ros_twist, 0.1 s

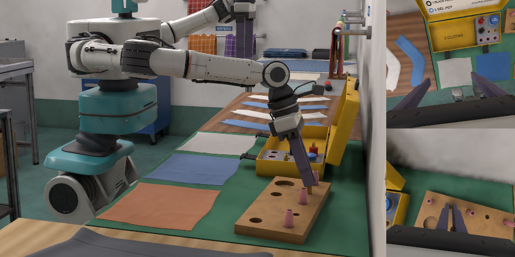R 663 -336 856, 34 0 -94, 0 -100 0, 11. L 413 155 1092, 0 0 -100, 0 -100 0, 128. Base. Camera 740 -1544 1265, -28 93 -23, 96 28 -1

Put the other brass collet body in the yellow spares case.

right_twist: {linear: {x: 0.000, y: 0.000, z: 0.058}, angular: {x: 0.00, y: 0.00, z: 0.00}}
right_gripper: {position: 0.008}
left_twist: {linear: {x: 0.000, y: 0.000, z: 0.000}, angular: {x: 0.00, y: 0.00, z: 0.00}}
left_gripper: {position: 0.128}
cmd_vel: {linear: {x: 0.000, y: 0.000}, angular: {z: 0.00}}
